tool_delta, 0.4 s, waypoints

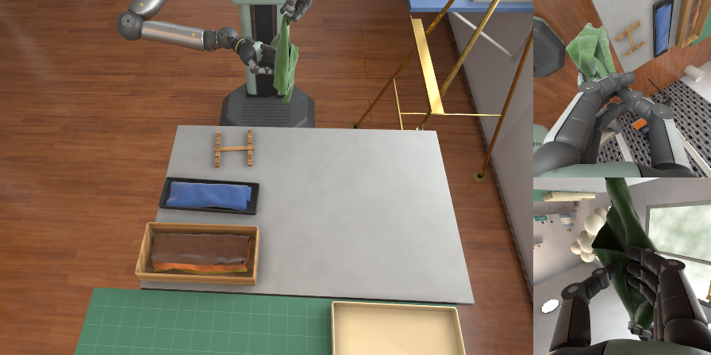R -4 902 1012, 71 0 -70, 70 0 71, 13, tips 0 -16 145, 23 15 147, 0 15 146, -23 15 147. L 45 689 1000, -42 87 -26, -43 -44 -79, 0, tips 0 3 143, 23 8 143, 0 -9 150, -23 7 143. Base. Camera 1870, -3 84 54, 100 4 0

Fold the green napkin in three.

R500500499500500500509t500495500i500505500m500505500r500505500 Lt500488494i500500500m500517493r500500500 B500500500
